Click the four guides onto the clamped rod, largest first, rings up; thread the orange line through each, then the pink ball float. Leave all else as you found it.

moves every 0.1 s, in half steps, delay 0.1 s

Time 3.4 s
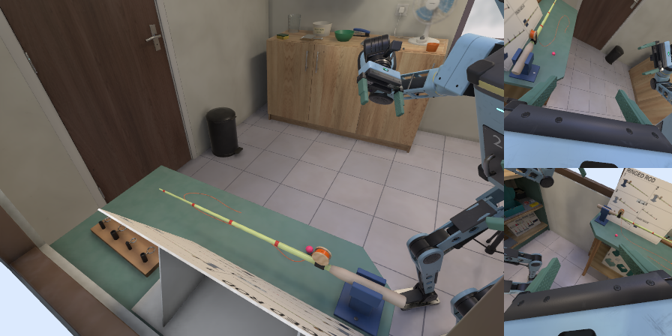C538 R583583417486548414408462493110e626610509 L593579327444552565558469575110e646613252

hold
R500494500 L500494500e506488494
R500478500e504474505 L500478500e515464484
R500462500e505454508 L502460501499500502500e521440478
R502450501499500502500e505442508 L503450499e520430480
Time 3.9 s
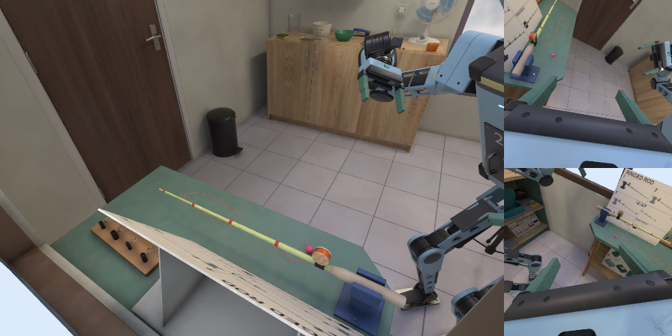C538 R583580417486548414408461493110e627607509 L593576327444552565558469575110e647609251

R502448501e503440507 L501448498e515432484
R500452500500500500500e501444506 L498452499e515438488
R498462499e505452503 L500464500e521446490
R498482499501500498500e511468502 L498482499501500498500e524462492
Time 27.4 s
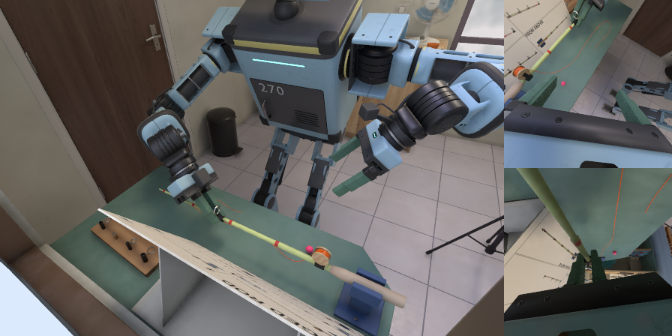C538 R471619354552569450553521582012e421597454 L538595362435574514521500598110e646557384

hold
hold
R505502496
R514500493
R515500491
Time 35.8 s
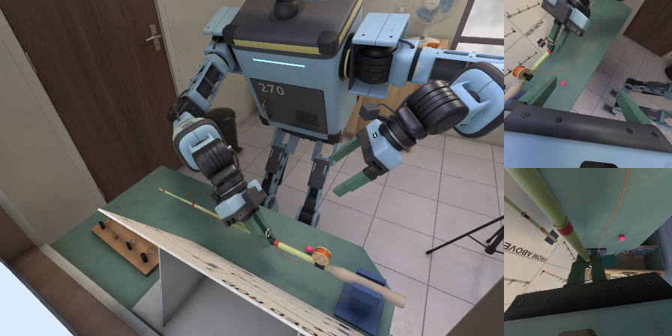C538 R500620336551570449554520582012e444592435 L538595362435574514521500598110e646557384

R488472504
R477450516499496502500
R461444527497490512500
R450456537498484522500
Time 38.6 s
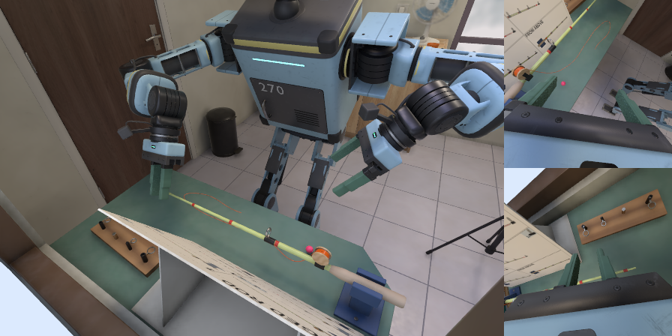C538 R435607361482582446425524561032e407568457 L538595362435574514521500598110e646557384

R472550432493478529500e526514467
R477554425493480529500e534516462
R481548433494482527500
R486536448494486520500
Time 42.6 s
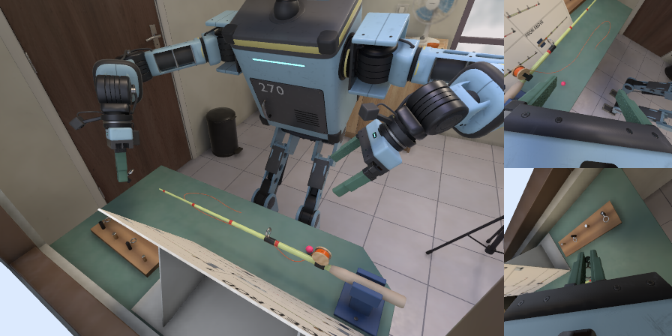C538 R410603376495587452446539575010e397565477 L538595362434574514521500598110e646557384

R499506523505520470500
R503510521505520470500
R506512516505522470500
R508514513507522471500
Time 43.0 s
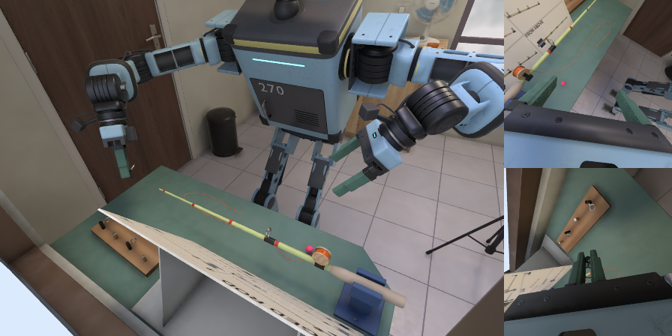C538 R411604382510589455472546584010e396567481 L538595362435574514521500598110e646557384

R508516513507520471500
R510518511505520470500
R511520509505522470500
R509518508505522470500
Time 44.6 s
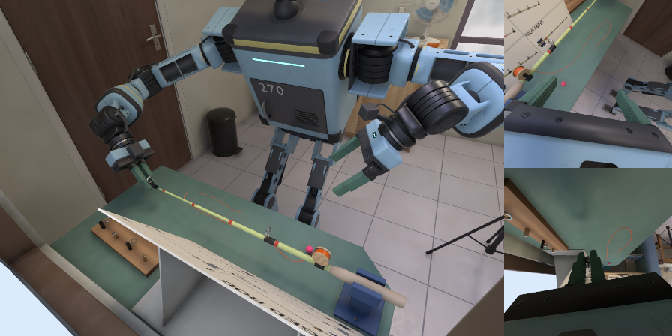C538 R422620386552569449553521582010e397583491 L538595362435574514521500598110e646557384

hold
hold
R509500494
R518500488e500494488
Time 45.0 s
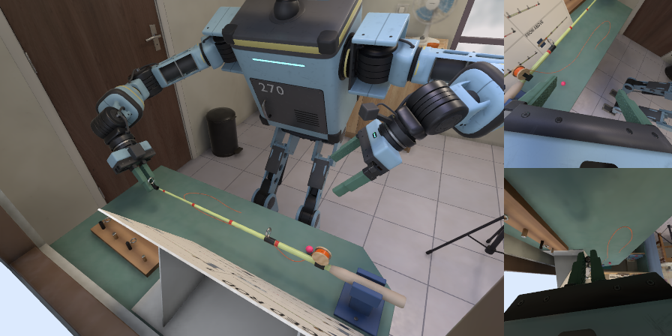C538 R423620385551569449554521582010e397583490 L538595362435574514521500598110e646557384

R523500486
R520498487
R529498481
R541498474
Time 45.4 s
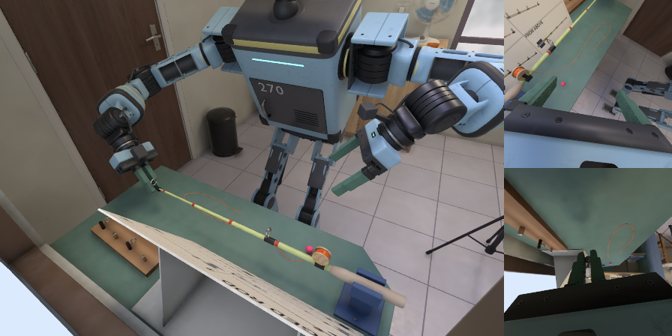C538 R424620384550570449554520582010e397582489 L538595363435574514521500598110e646557383

R561498461
R584498447
R606496435
R507500493502500501500 B500500500
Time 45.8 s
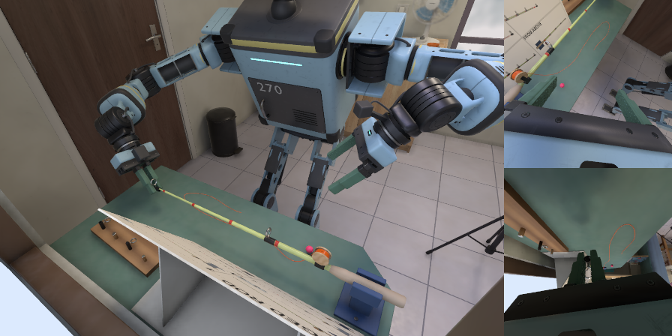C538 R425620383548572450555520581011e397582487 L536594364435575514521500598110e645557383

R510498492
hold
hold
hold
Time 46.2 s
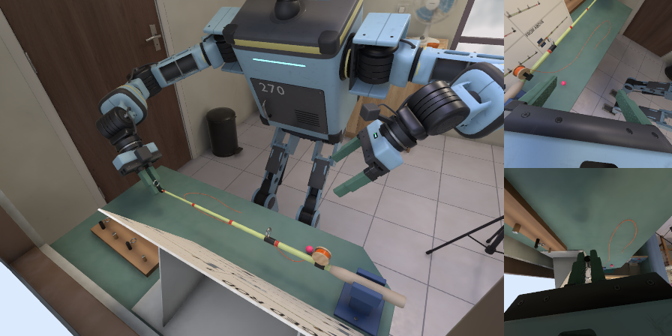C538 R427620382548573450555520581010e397581486 L539595362434574514521500598110e646557383

R494500501503498507500
R497498501506494513500
R502496497505496510500
R508498495
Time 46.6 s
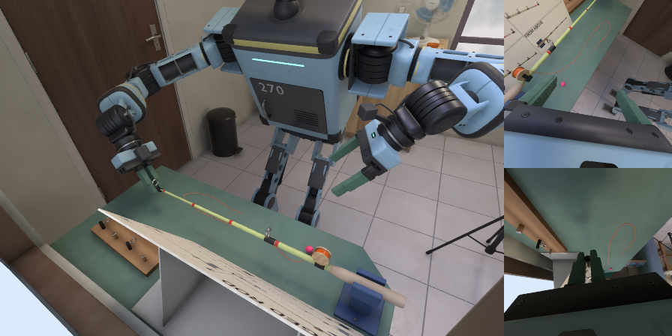C538 R426620382545576453552521583010e397580485 L538595362435574514521500598110e646557383

R510500495
R510500495
R508500495
hold
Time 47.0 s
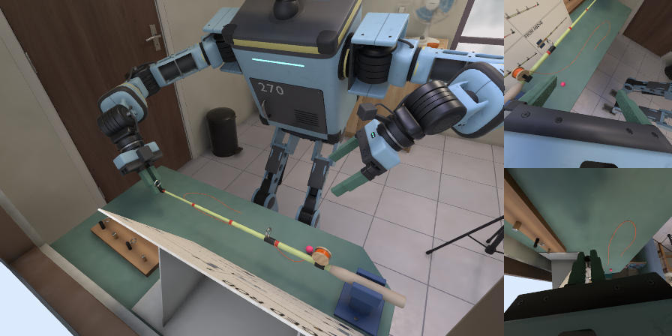C538 R428620381544577453552520583010e397580484 L538595362435574514521500598110e645557383

hold
hold
R492500505
R487502508
hold
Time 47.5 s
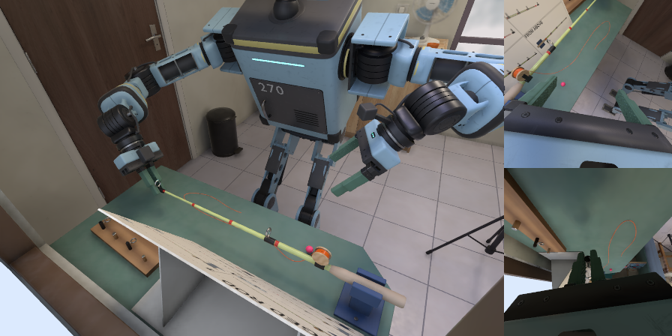C538 R428620381544577453552521583010e397580484 L538595362435574514521500598110e645557383

R501502498
R509500494
R512500493
R509500494
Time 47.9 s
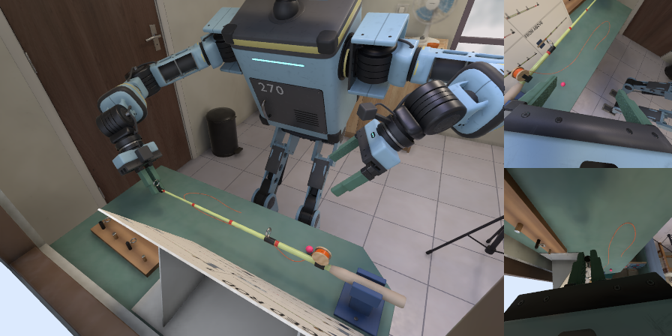C538 R427620382544577453552520583010e397580484 L538595363435574514521500598110e645557383

hold
hold
hold
R500498500498498499500
R497496501
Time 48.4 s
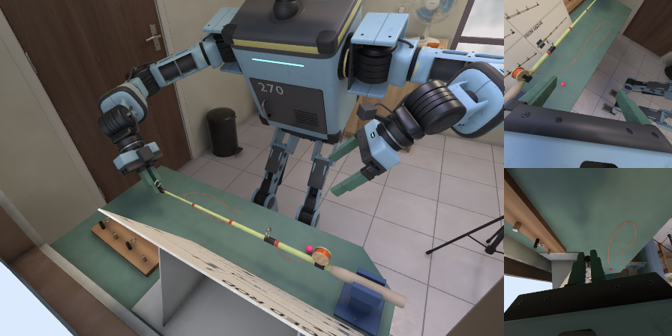C538 R428620381544577454552520583010e397580483 L538595363435574514521500598110e645557383

hold
hold
R505500496
R512500493
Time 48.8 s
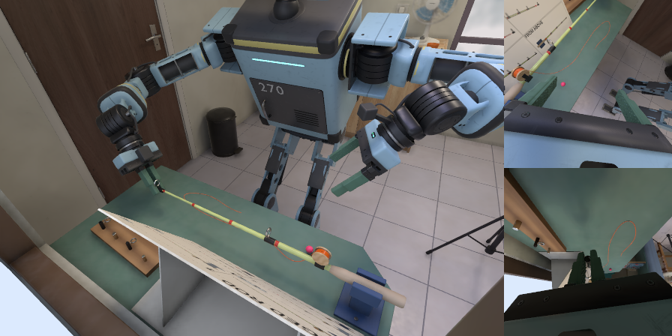C538 R428619381545576453551521583010e397580484 L538595362435574514521500598110e645557383

R509500494
hold
R500500500
hold
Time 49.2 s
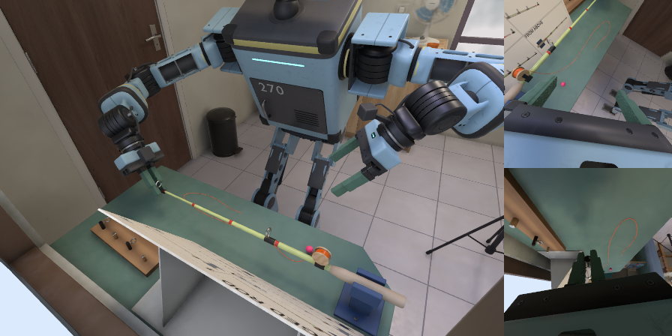C538 R429619380545576453551521583010e398580483 L538595362435574514521500598110e645557383

R504500498
R521500485
R543500473
R558500466
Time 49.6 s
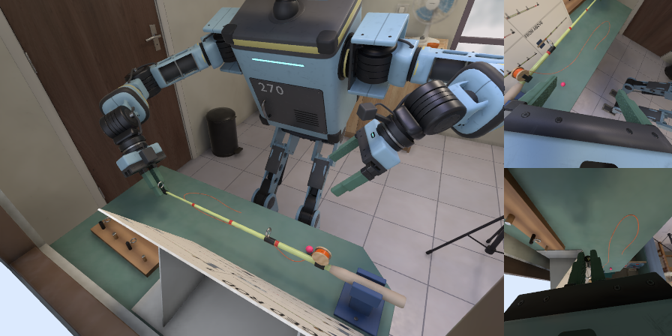C538 R432619379545576453551521583010e398580481 L538595363435574514521500598110e645557383

R560500463
R556500465
R547500471499500502500
R528500482
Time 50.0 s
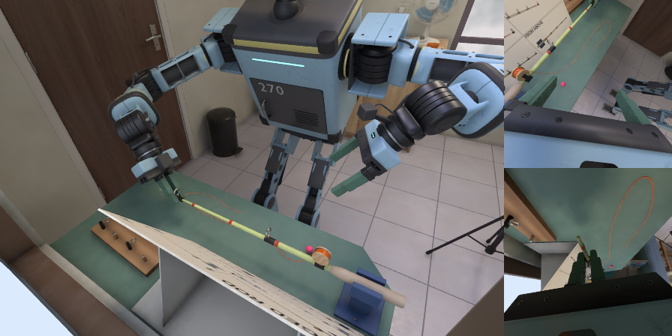C538 R445619371545576454551521583010e402581472 L538595362435574514521500598110e645557383

hold
hold
hold
R510500495
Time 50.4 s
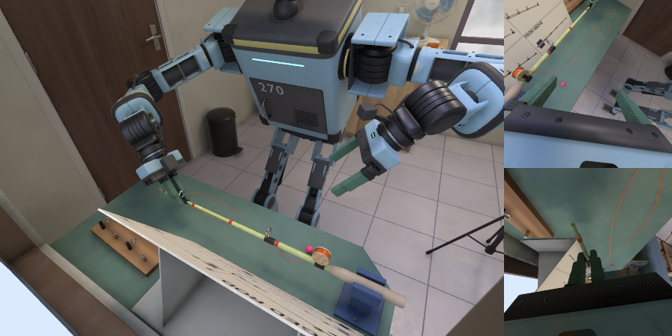C538 R447619369544576453551521583010e403581469 L538595362435574514521500598110e645557383

R519502489
R519502489
R513500492
R512500493
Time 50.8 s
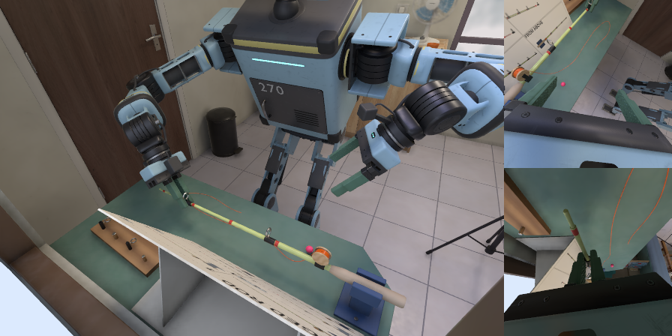C538 R450620368544577453551521583010e404582467 L538595362435574514521500598110e645557383

R513500492
hold
hold
hold
R507500497
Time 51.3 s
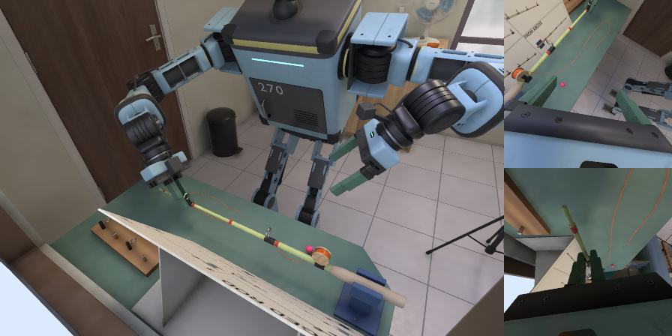C538 R450620367544577454551521583010e405581466 L537595363435574514521500598110e645557383

R503502499
R501502498
R504504498
R502504497
R502502497
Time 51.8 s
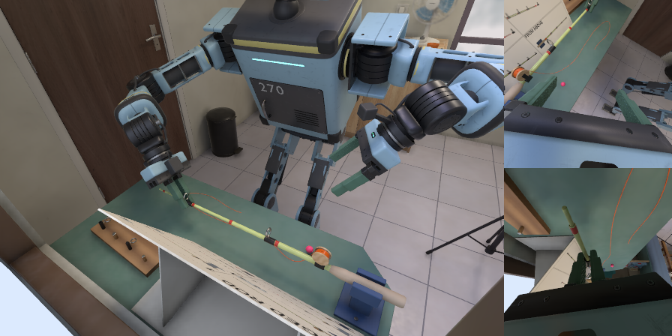C538 R450620367544577453551521583010e405582467 L538595363435574514521500598110e646557383

hold
R502500497
R502498497
hold
R504498500
R504500500
R503502502
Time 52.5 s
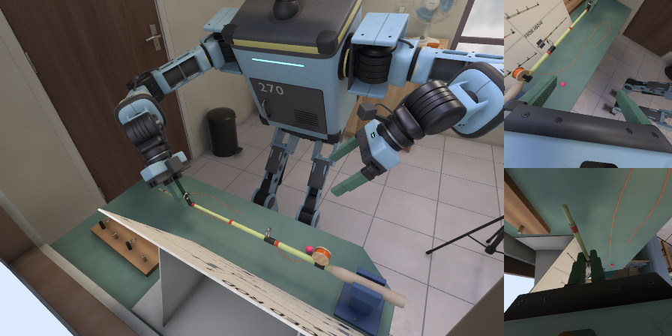C538 R450619367544577453551521583010e405582467 L538595362435574514521500598110e645557383

R502504501
R500506500
hold
R500504500
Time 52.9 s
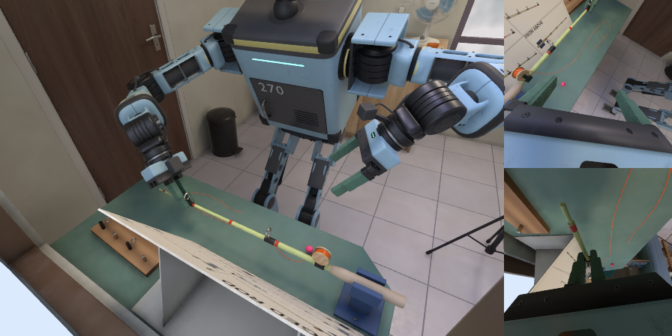C538 R451619367545576453551522583010e405582467 L538595363435574514521500598110e645557383

R503504499
R505502496
R508502495
R508502495
hold
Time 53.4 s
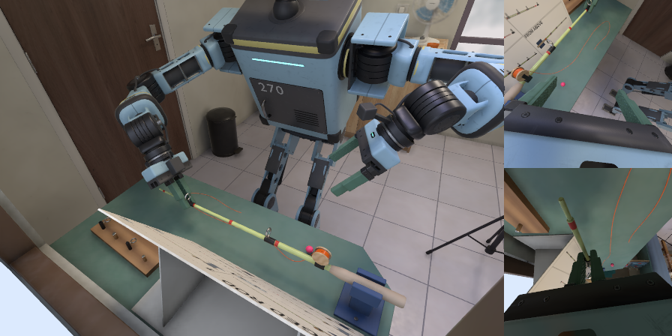C538 R451619367544576453551521583010e405582466 L538595363435574514521500598110e645557383

hold
hold
R520502487
R543502473
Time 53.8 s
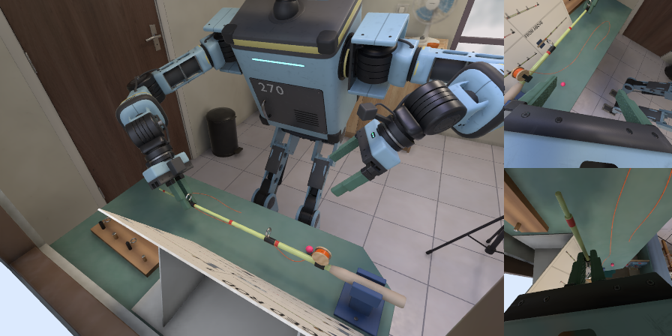C538 R452619366544576453551521583010e405582466 L538595363435574514521500598110e645557383

R557502463e528494454
R561500461
R565500459
R564500460
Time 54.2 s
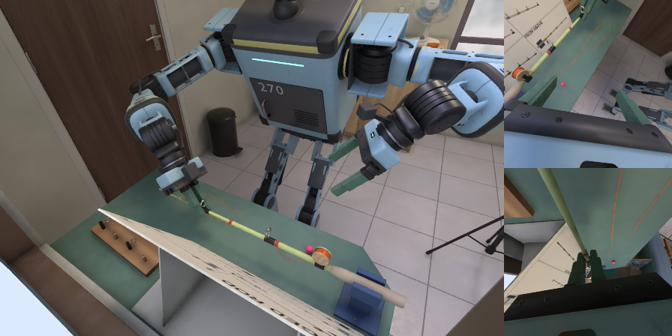C538 R464619359544576452552522583011e410581458 L538595363435574514521500598110e645557383

R551500469
R539498477
R527500484
R520500487
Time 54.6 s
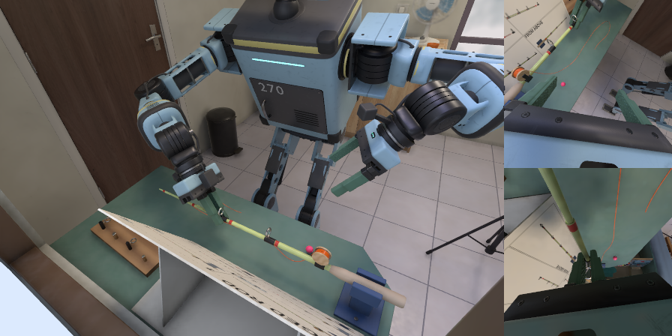C538 R474619353544577453551521583010e418581449 L538595362435574514521500598110e645557383

R519500489
R523498486
R523500486
hold
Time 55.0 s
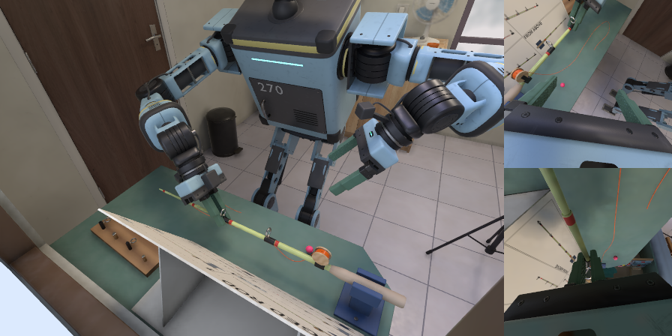C538 R475619352544577454552521583010e419581447 L537595363435574514521500598110e645557383

hold
R515500491
R508500495
R502500501
R495500504
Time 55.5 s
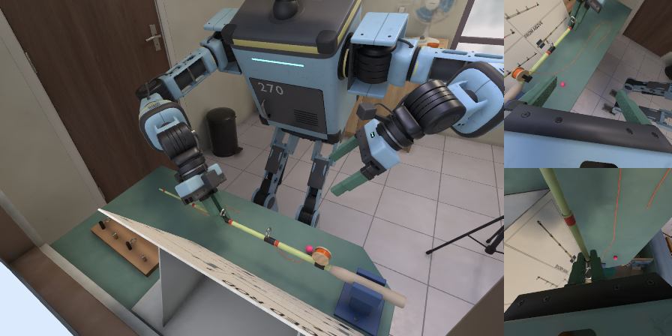C538 R475619352544577453552521583010e419581447 L538595363435574514521500598110e645557383

hold
hold
hold
R499500502500498500522
R502500501
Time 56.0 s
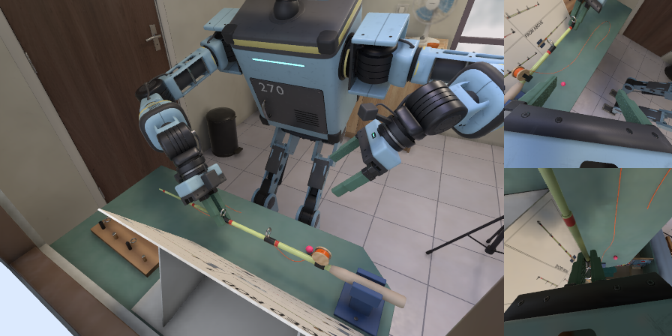C538 R475620352544576453552521583010e419581448 L538595362435574514521500598110e646557383

hold
R500494500
R488472507
R474446511501498503500
